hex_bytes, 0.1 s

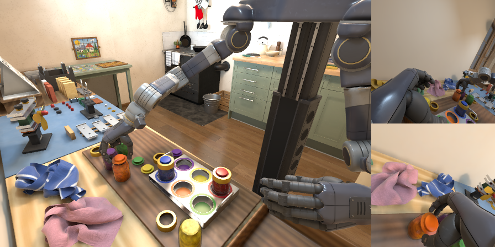R -231 415 534, -2 100 0, -98 -2 -21, 49, tips 15 13 125, 24 76 126, 6 77 126, -10 42 56, -22 42 51. L 189 287 288, -60 38 71, 80 31 51, 77, tips 15 -1 124, 21 -93 126, 4 -92 125, -13 -93 122, -28 -94 107. Base. Camera 524, 0 47 88, 100 0 0

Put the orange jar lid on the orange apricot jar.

7E97D579A80980B80077B8067E77FF8008287FF80082E80080080080080080080080080080080080080034B800800800800800800800800800800800800800800800800800800
